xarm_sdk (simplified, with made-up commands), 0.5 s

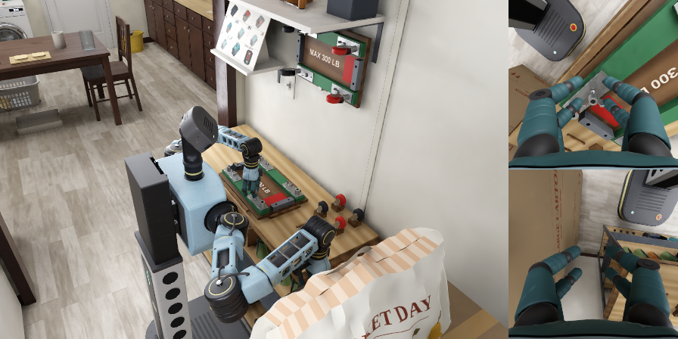R 232 -450 162, 1 0 -100, -16 99 0, 33, tips 19 -25 131, 19 25 131, -19 25 131, -19 -25 131. L 347 120 92, 0 -1 -100, 71 70 0, 27, tips 18 22 131, 19 -22 131, -19 -23 131, -19 23 131. Base. Camera -330 -1045 1129, 42 71 -57, 86 -51 1
right.set_servo_cartesian([231.5, -450.4, 161.8, 180.0, 0.4, -171.0])
right.set_gripper_position(255)
right.move_thumb(18.9, -24.7, 131.0)
right.move_index(18.6, 25.0, 131.2)
right.move_middle(-18.6, 25.3, 131.1)
right.move_ring(-18.6, -25.3, 130.7)
left.set_servo_cartesian([346.6, 120.1, 91.6, -179.8, 0.5, 134.5])
left.set_gripper_position(207)
left.move_thumb(18.4, 21.7, 131.2)
left.move_index(18.6, -21.7, 130.8)
left.move_middle(-18.6, -23.1, 131.3)
left.move_ring(-18.6, 22.8, 131.2)
base.move(0.0, 0.0, 0.0)

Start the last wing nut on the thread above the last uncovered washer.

right.set_servo_cartesian([231.7, -450.4, 161.7, 180.0, 0.4, -171.0])
right.move_thumb(18.9, -25.2, 130.9)
right.move_index(18.6, 25.5, 131.1)
right.move_middle(-18.6, 25.4, 131.0)
right.move_ring(-18.6, -25.4, 130.7)
left.set_servo_cartesian([346.9, 119.4, 81.0, -179.8, 0.5, 134.5])
left.set_gripper_position(209)
left.move_thumb(18.4, 21.9, 131.3)
left.move_index(18.6, -21.8, 130.7)
left.move_middle(-18.6, -2.5, 124.3)
left.move_ring(-18.6, 3.8, 125.2)
base.move(0.1, 0.0, 0.0)
